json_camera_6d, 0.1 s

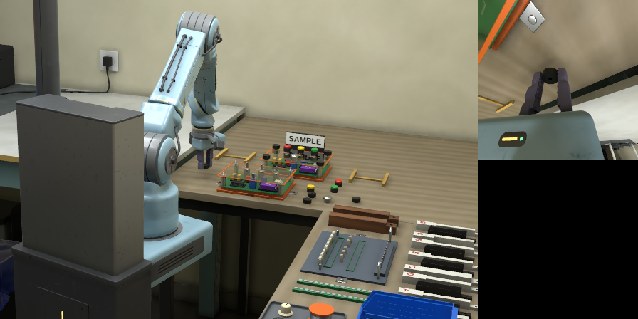R -111 16 2398, -3 95 30, -70 19 -69, 23. Base. Camera 775, 4 -95 -30
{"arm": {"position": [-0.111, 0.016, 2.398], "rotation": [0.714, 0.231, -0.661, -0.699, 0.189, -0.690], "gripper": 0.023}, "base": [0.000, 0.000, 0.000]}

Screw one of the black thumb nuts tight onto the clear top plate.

{"arm": {"position": [-0.076, -0.005, 2.395], "rotation": [0.819, 0.197, -0.539, -0.573, 0.225, -0.788], "gripper": 0.000}, "base": [0.000, 0.000, 0.000]}
